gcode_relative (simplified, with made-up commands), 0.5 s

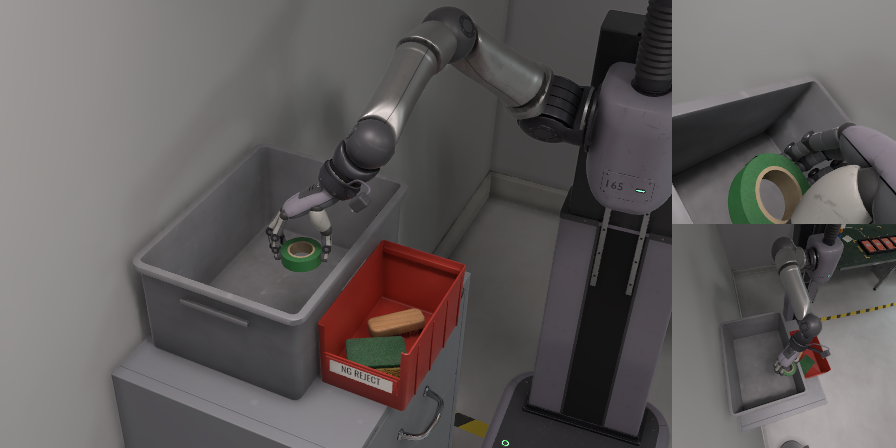R 578 -411 210, 17 6 -98, 25 -97 -2, 54, tips 13 7 105, 18 74 106, 3 74 105, -11 69 102. Camera 1604 89 1105, -74 -32 -59, -40 92 0

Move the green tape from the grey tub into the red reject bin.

G91 G1 X-11.1 Y93.5 Z-16.1 A-1.1 B0.1 C-1.8 S39.7
M100 (index) -0.6 -1.1 -1.0
